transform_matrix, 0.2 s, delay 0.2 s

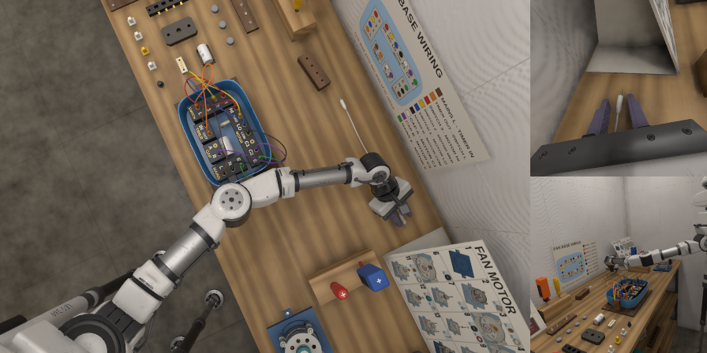R 831 -440 865, -14 -76 -64, -98 18 0, 30. Base. Camera 621 -109 1943, 8 5 -100, 58 -82 0
matrix: -0.116 -0.983 -0.140 0.831 -0.628 0.182 -0.757 -0.440 0.770 0.000 -0.638 0.865; gripper: 0.030
base: 0.000 0.000 0.000

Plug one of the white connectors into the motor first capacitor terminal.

matrix: -0.117 -0.983 -0.140 0.831 -0.630 0.182 -0.755 -0.441 0.768 -0.001 -0.641 0.862; gripper: 0.000
